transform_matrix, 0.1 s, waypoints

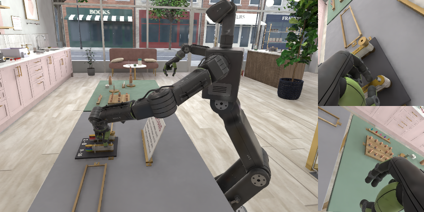R 437 -372 267, 1 0 -100, 98 20 1, 33, tips 15 23 124, 24 70 126, 6 71 125, -10 40 66, -22 39 60. L 492 395 38, 0 0 -100, -50 87 0, 2, tips 17 -34 106, 19 -57 108, 7 -44 67, -10 -42 60, -21 -40 54. Base. Camera -78 1172 561, 34 -88 -32, -93 -37 2
right matrix: -0.201 0.980 0.006 0.437 0.980 0.201 -0.004 -0.372 -0.005 0.006 -1.000 0.267; gripper: 0.033; thumb: 0.015 0.023 0.124; index: 0.024 0.070 0.126; middle: 0.006 0.071 0.125; ring: -0.010 0.040 0.066; little: -0.022 0.039 0.060
left matrix: -0.865 -0.501 0.000 0.492 -0.501 0.865 -0.001 0.395 0.000 -0.001 -1.000 0.038; gripper: 0.002; thumb: 0.017 -0.034 0.106; index: 0.019 -0.057 0.108; middle: 0.007 -0.044 0.067; ring: -0.010 -0.042 0.060; little: -0.021 -0.040 0.054
base: 0.000 0.000 0.000

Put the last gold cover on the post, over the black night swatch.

right matrix: -0.201 0.980 0.006 0.437 0.980 0.201 -0.004 -0.372 -0.005 0.005 -1.000 0.267; thumb: 0.014 0.022 0.124; middle: 0.006 0.070 0.125; little: -0.021 0.039 0.059
left matrix: -0.865 -0.502 -0.016 0.492 -0.502 0.865 -0.004 0.395 0.016 0.005 -1.000 0.038; gripper: 0.009; thumb: 0.018 -0.028 0.108; index: 0.018 -0.062 0.108; middle: 0.007 -0.043 0.068
base: -0.001 0.000 0.000
